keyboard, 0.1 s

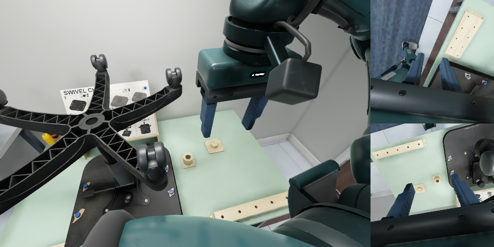R 72 183 187, -2 100 4, -97 -1 -24, 66. L -501 430 -107, 0 100 0, -38 0 92, 30. Base. Head -22 44. Camera 766, 0 69 72, 100 0 0

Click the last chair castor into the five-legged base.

R> d21 w4
